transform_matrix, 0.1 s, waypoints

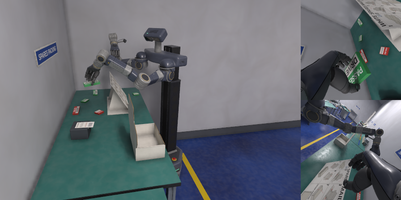R 336 -175 1222, 5 20 -98, 25 95 21, 44, tips 15 18 124, 21 76 125, 4 77 125, -13 77 121, -28 79 109. L 635 84 1136, 40 -4 -91, 11 99 0, 70, tips 15 -8 125, 21 -95 127, 4 -91 125, -13 -90 121, -27 -91 109. Base. Camera 955 1468 1552, -46 -80 -38, -87 50 1
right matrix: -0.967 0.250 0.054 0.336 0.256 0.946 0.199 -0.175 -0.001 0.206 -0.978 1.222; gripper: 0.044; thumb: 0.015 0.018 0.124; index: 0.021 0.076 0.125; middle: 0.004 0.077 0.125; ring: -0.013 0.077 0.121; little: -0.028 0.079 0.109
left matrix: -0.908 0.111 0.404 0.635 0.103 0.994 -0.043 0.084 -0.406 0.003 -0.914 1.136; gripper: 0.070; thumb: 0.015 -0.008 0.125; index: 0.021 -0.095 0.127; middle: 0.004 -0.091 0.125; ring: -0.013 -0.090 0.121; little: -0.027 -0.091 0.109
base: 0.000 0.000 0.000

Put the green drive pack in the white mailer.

right matrix: -0.968 0.244 0.061 0.336 0.251 0.949 0.189 -0.175 -0.012 0.198 -0.980 1.222; index: 0.021 0.077 0.125; little: -0.027 0.079 0.109
left matrix: -0.910 -0.098 0.403 0.608 -0.088 0.995 0.042 0.158 -0.405 0.003 -0.914 1.206; gripper: 0.056; thumb: 0.015 -0.028 0.123; index: 0.021 -0.087 0.128; middle: 0.004 -0.080 0.124; little: -0.028 -0.091 0.108
